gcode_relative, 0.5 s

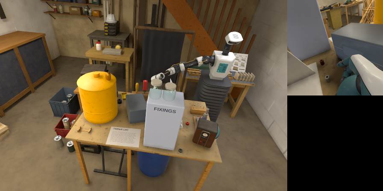R 518 -626 117, 45 60 -66, 81 -58 2, 72, tips 15 -12 123, 15 105 124, 6 43 74, -10 40 66, -21 40 59. Base. Camera 1801 -569 1038, -81 -13 -57, -19 98 5

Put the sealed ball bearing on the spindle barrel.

G91 G1 X0.7 Y-0.1 Z-19.5 A0.0 B0.0 C0.0 S71.6
